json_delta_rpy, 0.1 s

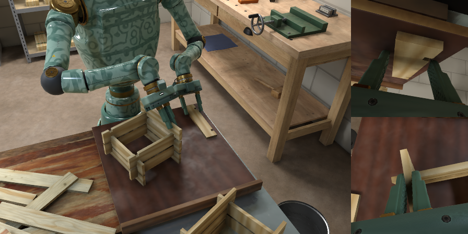R 578 -174 163, 65 -2 -76, -2 -100 0, 9. L 446 67 29, 64 -23 -73, 34 94 0, 57. Base. Camera 1219 -737 856, -59 53 -61, 67 74 0

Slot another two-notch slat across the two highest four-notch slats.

{"right": {"position": {"x": 0.4, "y": -0.4, "z": -1.7}, "grip": 0.00}}
